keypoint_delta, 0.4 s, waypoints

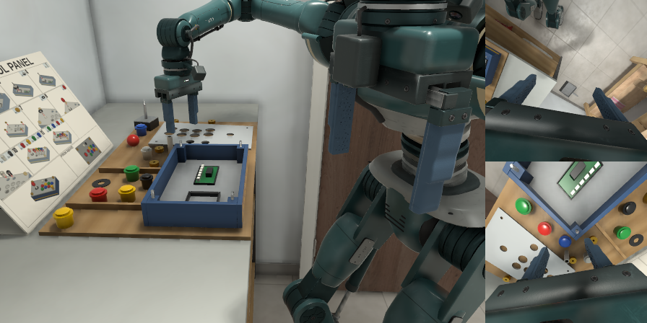R -150 293 857, 0 100 -1, -58 0 -82, 69. L 119 145 303, 0 100 0, 32 0 -95, 110. Base. Camera 401, -1 42 91, 100 1 0

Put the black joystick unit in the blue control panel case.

R446493587525499475474500530 L500500500
